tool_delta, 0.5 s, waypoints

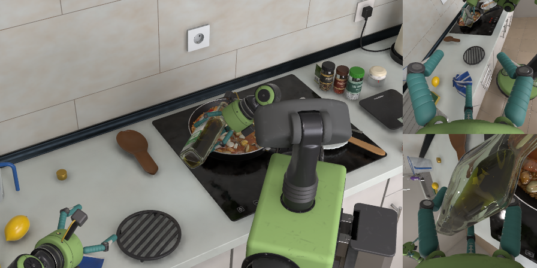R 34 1248 1472, -74 67 -4, 46 55 69, 86. L -220 1054 928, 40 39 83, 92 -13 -38, 102. Camera 1376, 1 64 77, 100 -1 0

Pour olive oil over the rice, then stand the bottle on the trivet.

R485502484502499503490 L500500500
